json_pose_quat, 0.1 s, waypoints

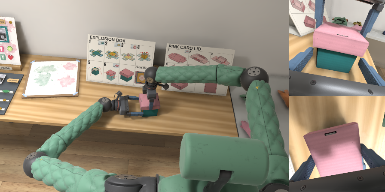R 786 163 95, 0 0 -100, -99 -17 0, 100. L 776 215 50, 17 -98 -14, -99 -17 0, 108. Base. Camera -249 225 1314, 66 -2 -75, 4 -100 6
{"right": {"position": [0.786, 0.163, 0.095], "rotation": [0.001, 0.765, -0.644, 0.000], "gripper": 0.100}, "left": {"position": [0.776, 0.215, 0.050], "rotation": [0.422, 0.578, -0.488, 0.500], "gripper": 0.108}, "base": [0.000, 0.000, 0.000]}

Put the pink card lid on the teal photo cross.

{"right": {"position": [0.787, 0.162, 0.084], "rotation": [-0.003, 0.765, -0.644, -0.003], "gripper": 0.098}, "left": {"position": [0.770, 0.248, 0.064], "rotation": [0.424, 0.577, -0.486, 0.501]}}
